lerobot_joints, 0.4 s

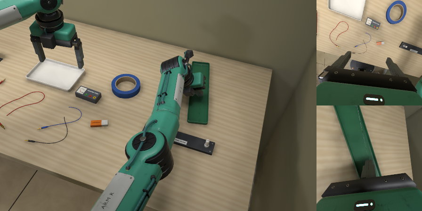R joints 89 17 -109 22 75 -63 12, 907 -443 28, 37 -46 -81, -7 -88 47, 0. L joints 115 -1 -103 47 117 -98 47, 702 -28 274, 0 0 -100, 0 -100 0, 110. Torso joints 498. Camera 76 -438 878, 65 12 -75, 21 -98 3
{"right_j1.pos": 89.1, "right_j2.pos": 17.2, "right_j3.pos": -108.8, "right_j4.pos": 21.9, "right_j5.pos": 74.9, "right_j6.pos": -63.4, "right_j7.pos": 12.4, "right_grip.pos": 0, "left_j1.pos": 115.5, "left_j2.pos": -0.5, "left_j3.pos": -103.2, "left_j4.pos": 47.3, "left_j5.pos": 117.4, "left_j6.pos": -97.8, "left_j7.pos": 46.8, "left_grip.pos": 100, "t1.pos": 498.2}

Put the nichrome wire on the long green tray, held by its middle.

{"right_j1.pos": 89.4, "right_j2.pos": 17.3, "right_j3.pos": -108.7, "right_j4.pos": 21.9, "right_j5.pos": 74.9, "right_j6.pos": -63.7, "right_j7.pos": 12.1, "right_grip.pos": 12, "left_j1.pos": 115.5, "left_j2.pos": -0.5, "left_j3.pos": -103.2, "left_j4.pos": 47.3, "left_j5.pos": 117.4, "left_j6.pos": -97.8, "left_j7.pos": 46.8, "left_grip.pos": 100, "t1.pos": 498.3}
